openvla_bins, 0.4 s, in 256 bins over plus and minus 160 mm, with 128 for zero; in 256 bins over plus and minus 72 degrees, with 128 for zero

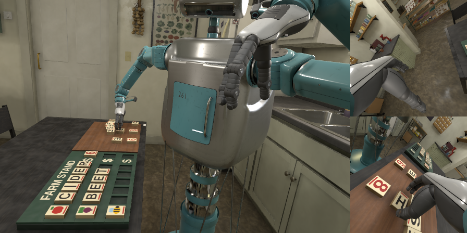R -324 55 1320, -9 96 27, 4 27 -96, 60, tips 16 9 124, 21 84 125, 4 84 126. L 113 -33 348, -9 96 27, 73 -12 68, 96, tips 15 12 123, 21 -106 124, 4 -106 125. Base. Camera 1234, 9 -96 -27

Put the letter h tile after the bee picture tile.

128 138 131 128 128 128 159 128 128 128 128 128 128 128 128 128 128 128 128 128 128 128 255 128 128 128 128 128 128 128 128 128 128 128 128
